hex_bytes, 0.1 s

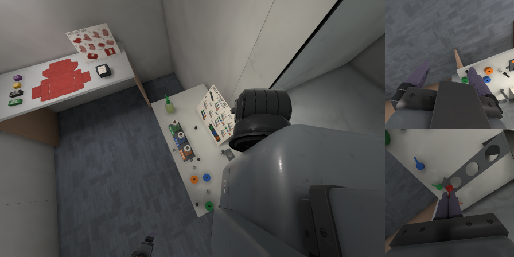R 342 879 76, -2 100 0, 7 0 100, 6. L -194 758 -264, 0 100 0, 18 0 98, 94. Base. Head -80 66. Camera 1072, 0 91 41, 100 0 0

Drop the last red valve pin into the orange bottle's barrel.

9038837E780280E801EED800800800800800800000800800800800800
